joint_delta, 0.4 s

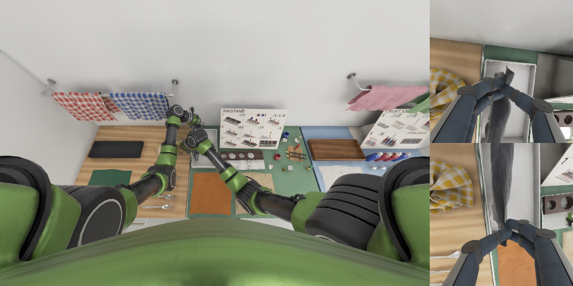R joints -42 11 89 21 -72 127, 456 128 151, 15 -11 -98, 0 -99 11, 0, tips 0 8 139, 12 16 145, -12 17 145. L joints -1 18 76 46 -81 84, 637 119 153, 25 -10 -96, 0 -99 11, 0, tips 0 6 141, 12 -3 144, -12 -2 144. Torso joints 773. Base. Head 0 63. Camera 98 1 959, 46 0 -89, 0 -100 0

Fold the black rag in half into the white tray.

R474529457522551513500t500516489i500483493m500482493 L536500512464464480500t500483490i500516491m500514492 B500500500
